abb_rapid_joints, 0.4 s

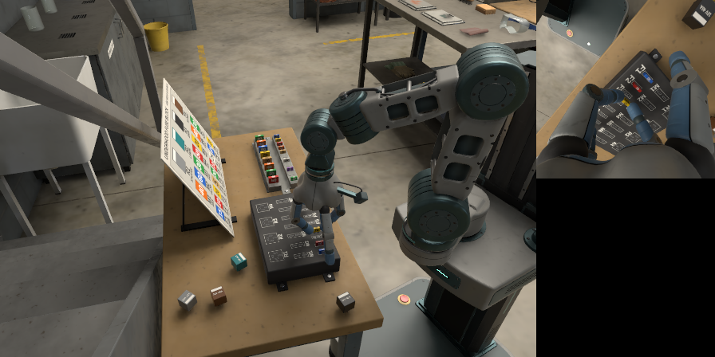R joints -21 64 -12 135 1 57 -28, 387 -108 80, 0 -1 -100, 96 -27 0, 14, tips 0 -16 156, 98 0 156, 0 17 157, -98 0 156. Torso joints 552. Base. Camera 760 437 745, -33 -71 -62, -89 46 -5
MoveAbsJ [-20.7,64.4,-12.4,135.5,0.5,56.7,-28.2], vmax, fine, tool0;
g_MoveTo 13.9;
Set_thumb [0.0,-16.2,156.4];
Set_index [97.7,0.0,155.9];
Set_middle [0.0,16.8,156.7];
Set_ring [-97.6,0.0,155.9];
Set_torso [551.7];
Set_base [0.0,0.0,0.0];

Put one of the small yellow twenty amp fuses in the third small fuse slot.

MoveAbsJ [-20.8,64.3,-12.0,136.2,-0.1,55.6,-27.7], vmax, fine, tool0;
g_MoveTo 0.6;
Set_thumb [0.0,-8.8,152.6];
Set_index [97.6,0.0,156.0];
Set_middle [0.0,3.2,149.7];
Set_ring [-97.2,0.0,156.1];
